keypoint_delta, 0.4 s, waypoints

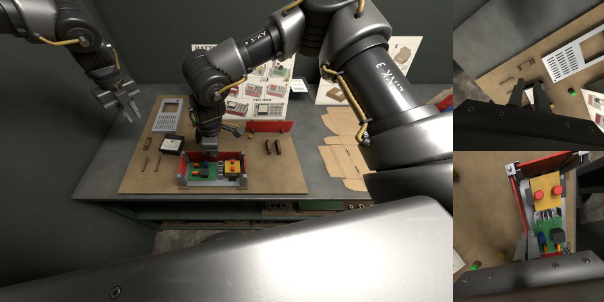R -47 457 311, 0 100 0, 0 0 -100, 2. L -329 378 413, 0 100 0, 68 0 73, 21. Base. Head -11 55. Camera 544, 0 82 57, 100 0 0

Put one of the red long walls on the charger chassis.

R500503499500500512500501492 L500500500502500499502500499 B500500500
